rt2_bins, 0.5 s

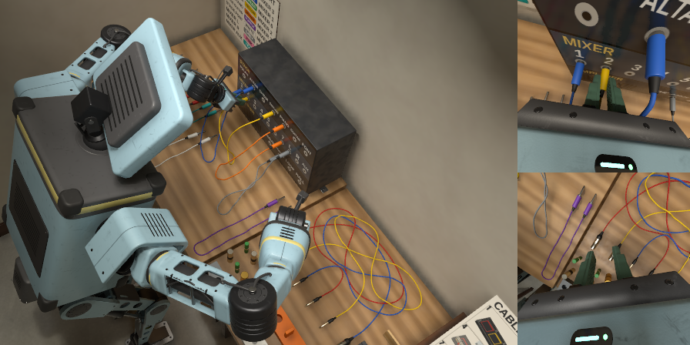R 474 -306 175, 26 27 -93, 70 -71 -1, 30. L 624 207 136, 72 1 -69, 1 -100 -1, 13. Base. Camera -11 -792 1519, 32 43 -84, 84 -53 5

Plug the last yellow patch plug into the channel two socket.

0 128 128 128 128 128 128 186 128 128 128 128 128 128 180 128 128 128
